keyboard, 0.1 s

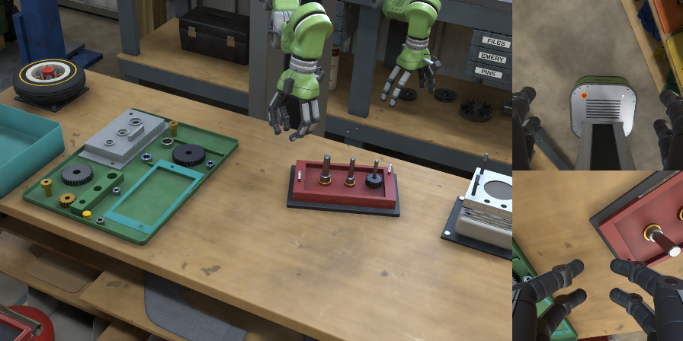R 95 848 1300, -14 98 -17, 77 0 -64, 27, tips 18 -22 146, 18 21 146, -18 21 146, -18 -21 146. L 454 953 1667, 0 100 0, -84 0 -54, 126, tips 18 74 147, 18 -74 147, -18 -74 147, -18 74 147. Base. Camera 984, 1 60 80, 100 -2 0

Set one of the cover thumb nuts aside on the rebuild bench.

R> a20 w10 i1 q3 l1 z2
